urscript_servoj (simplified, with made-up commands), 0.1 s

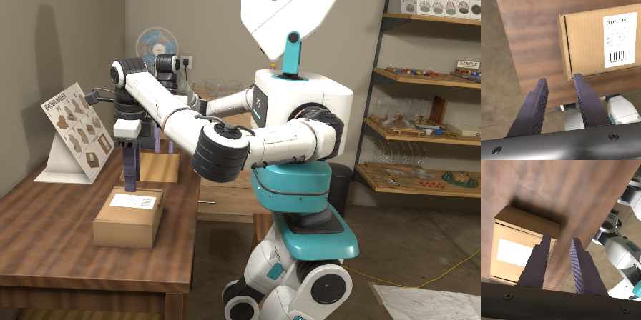R joints 58 36 -34 116 87 -115 150, 397 -144 177, 0 30 -96, -99 -12 -4, 30. L joints 93 42 -75 98 -80 100 -127, 462 169 202, -1 -14 -99, -9 -99 14, 40. Torso joints 330. Base. Camera 371 1118 604, -16 -93 -33, -99 14 9
right: servoj([1.0051, 0.6341, -0.6003, 2.0325, 1.5142, -2.0127, 2.6225])
right: rq_move(195)
left: servoj([1.6206, 0.7354, -1.3082, 1.7172, -1.4035, 1.7486, -2.2172])
left: rq_move(176)
set_torso([0.330])
set_base([0.000, 0.000, 0.0000])

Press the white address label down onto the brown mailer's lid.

halt
